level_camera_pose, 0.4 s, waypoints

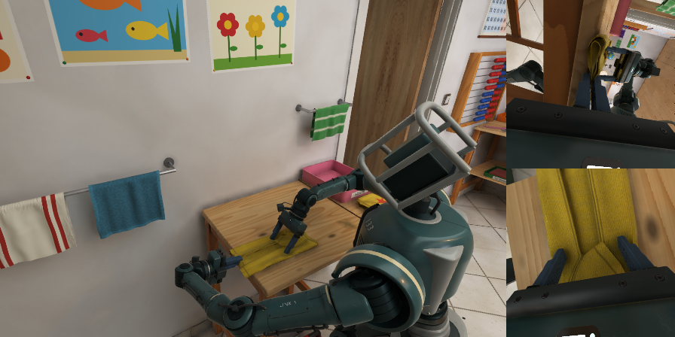R 114 742 878, -48 83 -29, -51 0 86, 84. L -45 754 797, 81 20 56, 17 -98 11, 5. Base. Camera 762, 0 43 90, 100 -1 0
R529686470452583471449500586084 L489688449581520556517402511005 B500500500

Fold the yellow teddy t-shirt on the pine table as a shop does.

R529686470453583471449501586084 L491676451575540552534409522006
